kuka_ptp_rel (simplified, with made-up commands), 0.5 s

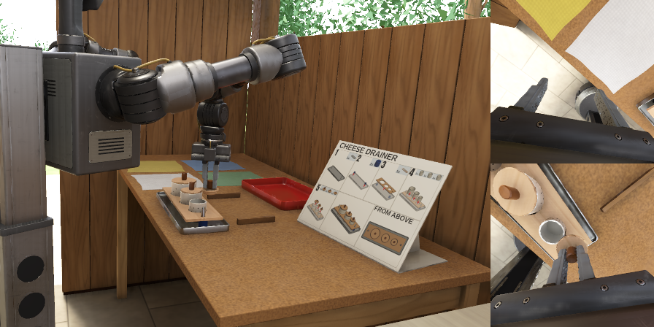R joints 110 25 -113 134 -68 4 -20, 387 -177 134, 0 -1 -100, 60 -80 0, 17. L joints 120 43 -134 74 -73 27 -61, 577 480 202, 0 0 -100, 3 -100 0, 80. Torso joints 713. Base. Camera -558 -1068 458, 76 62 -19, 64 -77 6

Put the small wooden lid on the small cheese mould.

R: PTP_REL {A1 -3.97, A2 -6.43, A3 0.03, A4 -3.40, A5 0.47, A6 -3.05, A7 3.03}
R: GRIP(10.9)
L: PTP_REL {A1 0.04, A2 0.00, A3 0.02, A4 0.07, A5 -0.03, A6 -0.03, A7 0.06}
